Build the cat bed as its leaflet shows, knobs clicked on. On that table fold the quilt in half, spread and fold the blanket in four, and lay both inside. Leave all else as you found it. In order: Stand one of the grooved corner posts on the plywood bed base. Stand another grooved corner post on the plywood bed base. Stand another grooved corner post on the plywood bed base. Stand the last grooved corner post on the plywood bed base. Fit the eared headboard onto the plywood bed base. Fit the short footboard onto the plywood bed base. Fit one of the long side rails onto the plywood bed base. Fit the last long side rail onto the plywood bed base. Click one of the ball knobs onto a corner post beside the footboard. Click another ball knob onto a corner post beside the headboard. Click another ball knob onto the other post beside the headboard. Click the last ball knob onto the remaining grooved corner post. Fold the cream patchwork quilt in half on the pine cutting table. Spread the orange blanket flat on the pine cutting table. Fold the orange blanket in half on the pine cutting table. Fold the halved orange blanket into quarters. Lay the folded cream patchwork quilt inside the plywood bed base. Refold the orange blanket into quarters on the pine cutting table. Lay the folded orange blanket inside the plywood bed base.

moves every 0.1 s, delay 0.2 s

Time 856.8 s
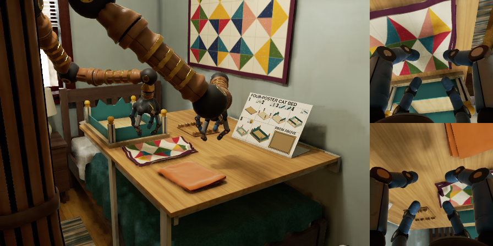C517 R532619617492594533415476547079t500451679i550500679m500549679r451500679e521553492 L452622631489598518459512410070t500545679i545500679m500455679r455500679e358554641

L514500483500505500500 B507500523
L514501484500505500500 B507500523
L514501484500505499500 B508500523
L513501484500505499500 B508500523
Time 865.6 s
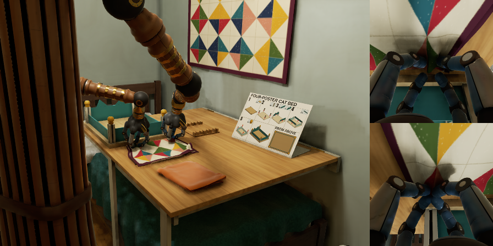C517 R483652688482594529405475521005t500484671i513502669m500509667r490499668e505554569 L435652660482594529474523406017t500521674i517499672m500484671r485500671e347558637

R498501497t500496503i506498504m500508505r493501505 L501501499t500502502i504502504m499497503r497498503
Rt500496503i506499504m500508505r493501505 L500501500t500503502i506502504m499495503r495498503
Rt500496503i506500504m500507504r494501504 Lt500503503i506501504m499494504r494499504
Rt500496502i505500503m500506503r495501503 Lt500503502i505501503m500495503r495500503
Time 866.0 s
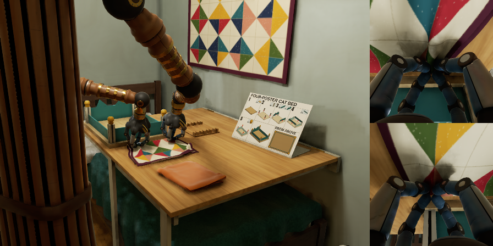C517 R483652687482594529405475521016t500481675i518500673m500516673r484499673e505554568 L436652660482594529474524406017t500521675i517499673m501484673r485501673e348558636

Rt500497502i504500502m500504502r496500502 Li504500503m500495503r496500503
Ri504500502m500503502 Lt500502501r497500502
Rt500498502r497500502 L499501499i503500501
R499501499i503500502m500502501r498500501 Lt500502501i503500501r498500501
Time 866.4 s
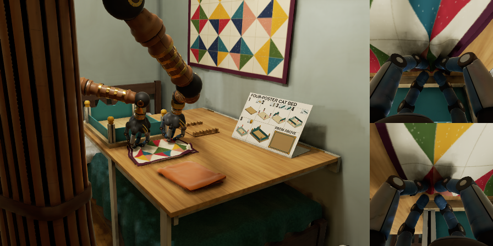C517 R483652687482594529405475521027t500478677i523500677m500524678r477500678e505554568 L436652659482594529474524406027t500524677i523500677m500477677r478500677e348558636

Lm500499501
Lt500502501
hold
R499502499 L499502500m500499500
R499503499 L499503500r499500500
R499504499 L499503499i502500501
hold
Ri503499501
